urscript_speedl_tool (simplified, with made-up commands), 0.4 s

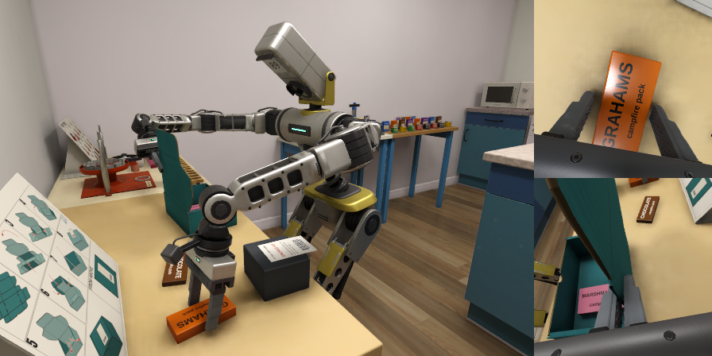R -345 261 982, 49 61 -62, -80 2 -60, 5. L -128 408 485, -18 97 -14, -59 0 81, 69. Base. Camera 432, 0 29 96, 100 2 0

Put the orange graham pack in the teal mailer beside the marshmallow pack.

right: speedl(in_tool([0.000, 0.000, 0.000, 0.00, 0.00, 0.00]), a=5)
right: rq_move(255)
left: speedl(in_tool([-0.004, 0.000, 0.017, -0.01, 0.00, 0.00]), a=5)
left: rq_move(110)
set_base([0.000, 0.000, 0.000])
